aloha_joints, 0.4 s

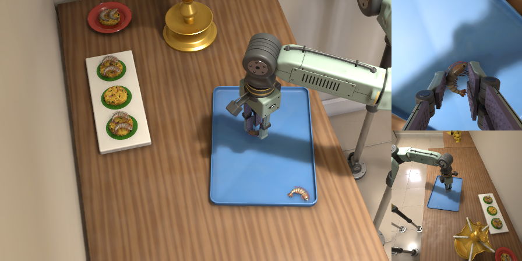R joints -99 96 80 118 -101 -96 127, 551 263 879, 0 0 -100, 53 -85 0, 26. Torso joints 617. Base. Camera 695 1162 2106, 0 -59 -81, -100 5 -4
[-1.724, 1.683, 1.392, 2.068, -1.761, -1.676, 2.219, 0.22, 0.617, 0.000, 0.000, 0.000]

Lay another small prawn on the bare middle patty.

[-1.532, 1.765, 1.436, 1.930, -1.803, -1.624, 1.609, 0.21, 0.616, 0.000, 0.000, 0.000]
